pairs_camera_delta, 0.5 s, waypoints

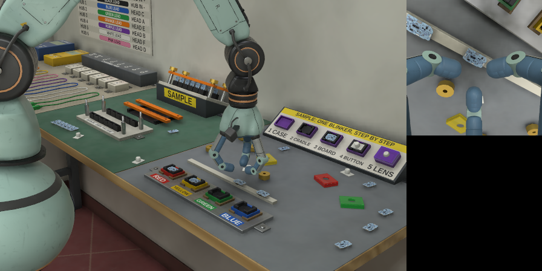R 81 75 1160, 0 93 36, -67 -27 69, 29, tips 0 -23 132, 20 11 132, -19 11 132. Base. Camera 1327, 0 -93 -36

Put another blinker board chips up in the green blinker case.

position x=+6 y=+30 z=+1 rotation rx=+0.0 ry=+1.9 rz=+0.7 index index_x=+0 index_y=+0 index_z=+0 middle middle_x=+0 middle_y=+0 middle_z=+0 | base forward=+0 left=+0 turn_left=+0.0
